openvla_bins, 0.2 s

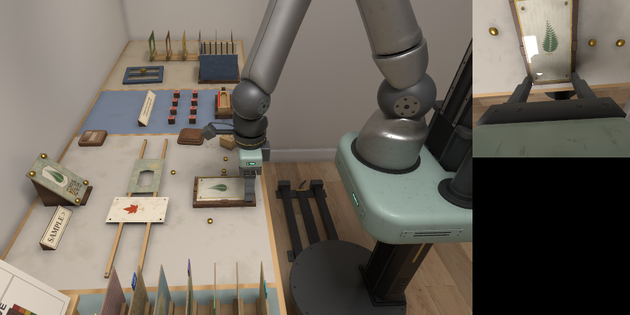R 28 60 789, 0 78 63, -4 -63 78, 76. Base. Camera 574, 1 -78 -63

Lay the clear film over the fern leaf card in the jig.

128 131 130 128 128 128 174 128 128 128
